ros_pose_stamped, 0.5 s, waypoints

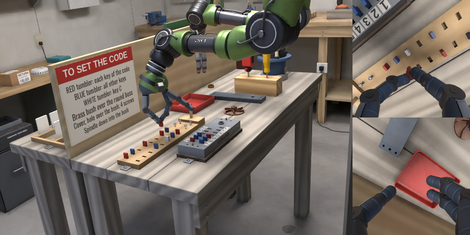R 466 -381 150, 0 0 -100, -29 96 0, 45, tips 0 -31 145, 12 30 146, -12 30 146. L 530 43 90, -8 3 -100, 88 47 -5, 45, tips 0 7 145, 12 -103 128, -12 -7 144. Base. Camera 197 1098 490, 24 -91 -34, -97 -22 -10
right_pose: {position: {x: 0.4656, y: -0.3805, z: 0.1502}, orientation: {x: -0.146, y: 0.989, z: 0.001, w: 0.000}}
right_gripper: {position: 0.0445}
right_thumb: {thumb_x: 0.0000, thumb_y: -0.0313, thumb_z: 0.1453}
right_index: {index_x: 0.0115, index_y: 0.0304, index_z: 0.1463}
right_middle: {middle_x: -0.0115, middle_y: 0.0304, middle_z: 0.1463}
left_pose: {position: {x: 0.5295, y: 0.0427, z: 0.0903}, orientation: {x: -0.514, y: -0.857, z: 0.007, w: 0.041}}
left_gripper: {position: 0.0455}
left_thumb: {thumb_x: 0.0000, thumb_y: 0.0073, thumb_z: 0.1452}
left_index: {index_x: 0.0115, index_y: -0.1032, index_z: 0.1285}
left_middle: {middle_x: -0.0115, middle_y: -0.0074, middle_z: 0.1444}
base: {forward: 0.0000, left: 0.0000, turn_left: 0.000}

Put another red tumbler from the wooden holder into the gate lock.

right_pose: {position: {x: 0.4654, y: -0.3804, z: 0.1504}, orientation: {x: -0.146, y: 0.989, z: 0.000, w: 0.000}}
right_gripper: {position: 0.0450}
right_thumb: {thumb_x: 0.0000, thumb_y: -0.0315, thumb_z: 0.1453}
right_index: {index_x: 0.0115, index_y: 0.0307, index_z: 0.1463}
right_middle: {middle_x: -0.0115, middle_y: 0.0307, middle_z: 0.1463}
left_pose: {position: {x: 0.4139, y: 0.0523, z: 0.0954}, orientation: {x: -0.515, y: -0.856, z: 0.008, w: 0.043}}
left_gripper: {position: 0.0305}
left_thumb: {thumb_x: 0.0000, thumb_y: 0.0022, thumb_z: 0.1436}
left_index: {index_x: 0.0115, index_y: -0.1033, index_z: 0.1283}
left_middle: {middle_x: -0.0115, middle_y: -0.0014, middle_z: 0.1418}
